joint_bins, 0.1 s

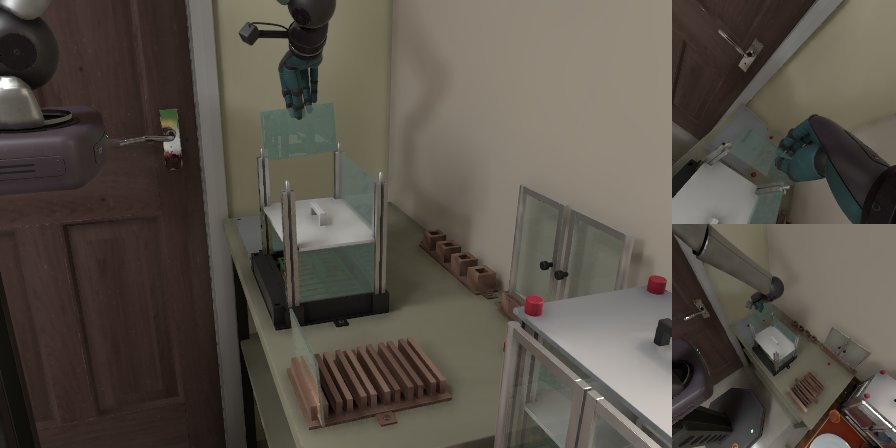R joints -13 32 -17 103 -117 -64 45, 497 134 320, 11 12 -99, -5 99 11, 0, tips 15 42 124, 21 56 126, 3 56 126, -13 57 122, -28 69 109. Torso joints 838. Base. Camera 245 -941 506, 27 90 -35, 96 -29 -1

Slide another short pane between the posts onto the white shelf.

128 128 128 128 128 128 128 0 128 128 128 128 128 128 128 128 128 128 128 128 128 128 128 128 128 128 128
